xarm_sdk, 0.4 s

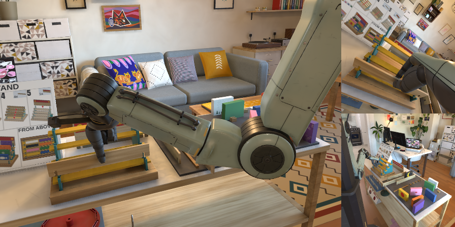R 622 -107 106, 6 -10 -99, 44 -89 11, 0, tips 19 47 149, 22 66 151, 8 54 76, -13 51 67. Base. Camera 277 491 469, 21 -91 -35, -98 -22 -4
arm.set_servo_cartesian([621.5, -106.6, 106.2, 173.7, -0.4, 26.1])
arm.set_gripper_position(0)
arm.move_thumb(19.2, 46.6, 148.7)
arm.move_index(21.8, 65.9, 150.6)
arm.move_middle(7.9, 54.2, 76.0)
arm.move_ring(-13.4, 51.4, 67.0)
base.move(0.0, 0.0, 0.0)

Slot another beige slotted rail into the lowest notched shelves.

arm.set_servo_cartesian([620.3, -107.2, 104.6, 173.7, -0.4, 26.1])
arm.move_thumb(21.2, 60.3, 144.2)
arm.move_index(24.8, 51.9, 145.6)
arm.move_middle(7.9, 53.3, 76.4)
arm.move_ring(-13.4, 50.5, 67.5)
